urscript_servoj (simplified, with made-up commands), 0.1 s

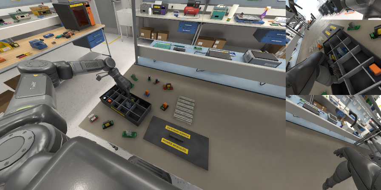R joints 137 84 -107 120 -105 95 -121, 381 -423 1174, 0 0 -100, 88 -48 0, 96, tips 15 -12 123, 21 106 124, 4 106 125, -13 107 122, -28 104 102. L joints 86 62 -105 80 133 -69 -98, 432 330 904, 2 -3 -100, 18 98 -3, 15, tips 14 -26 124, 15 -68 126, 7 -45 65, -10 -42 58, -22 -41 52. Torso joints 334. Base. Head 23 49. Camera 70 31 1422, 59 26 -76, 40 -92 -1
right: servoj([2.3923, 1.4726, -1.8682, 2.1018, -1.8270, 1.6602, -2.1064])
right: rq_move(0)
right: set_thumb([0.015, -0.012, 0.123])
right: set_index([0.021, 0.106, 0.124])
right: set_middle([0.004, 0.106, 0.125])
right: set_ring([-0.013, 0.107, 0.122])
right: set_little([-0.028, 0.104, 0.102])
left: servoj([1.5051, 1.0881, -1.8339, 1.3951, 2.3130, -1.2098, -1.7082])
left: rq_move(214)
left: set_thumb([0.014, -0.026, 0.124])
left: set_index([0.015, -0.068, 0.126])
left: set_middle([0.007, -0.045, 0.065])
left: set_ring([-0.010, -0.042, 0.058])
left: set_little([-0.022, -0.041, 0.052])
set_torso([0.334])
set_base([0.000, 0.000, 0.0000])
set_head([0.4097, 0.8552])

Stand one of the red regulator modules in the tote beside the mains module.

left: servoj([1.5061, 1.0891, -1.8337, 1.3965, 2.3123, -1.2101, -1.7074])
left: rq_move(203)
left: set_thumb([0.014, -0.024, 0.124])
left: set_index([0.015, -0.070, 0.126])
left: set_little([-0.021, -0.041, 0.052])
set_base([0.000, 0.000, -0.0002])
